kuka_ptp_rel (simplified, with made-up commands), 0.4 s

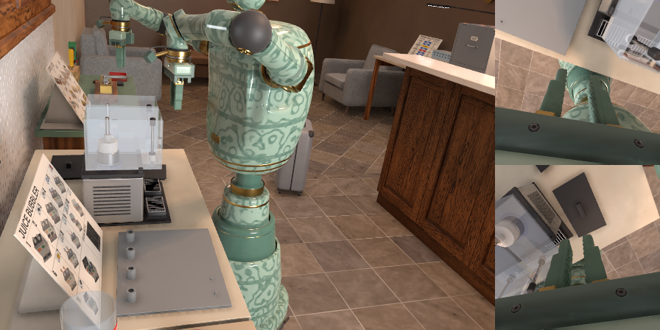R joints 111 79 -87 119 -126 132 -152, 363 -379 431, 0 0 -100, -57 -82 0, 15. L joints 123 36 -101 125 141 -98 109, 345 116 420, 0 -1 -100, -11 -99 1, 26. Torso joints 376. Base. Camera 815 1262 762, -50 -78 -38, -86 50 10

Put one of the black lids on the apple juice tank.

R: PTP_REL {A1 -0.05, A2 0.01, A3 -0.02, A4 -0.05, A5 0.00, A6 -0.06, A7 -0.03}
L: PTP_REL {A1 2.61, A2 18.30, A3 -3.17, A4 3.60, A5 1.72, A6 -7.66, A7 -7.42}
